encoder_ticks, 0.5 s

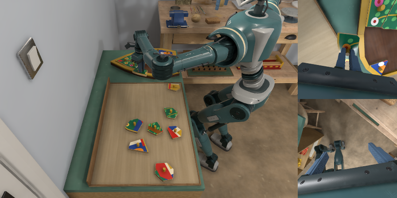R joints -12 122 30 114 -56 90 -144, 356 -323 290, 0 0 -100, 0 -100 0, 110. L joints 87 72 -89 104 -92 87 35, 431 379 95, 1 0 -100, 6 -100 0, 11. Torso joints 306. Base. Camera -256 1040 801, 49 -51 -71, -73 -69 0
1907,3436,2393,3346,1416,3072,412,110,3032,2871,1033,3230,1002,3042,2448,11,306,0,0,2048

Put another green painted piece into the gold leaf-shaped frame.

1910,3439,2396,3340,1423,3079,410,110,3039,2724,981,3197,990,2999,2617,0,302,0,0,2048
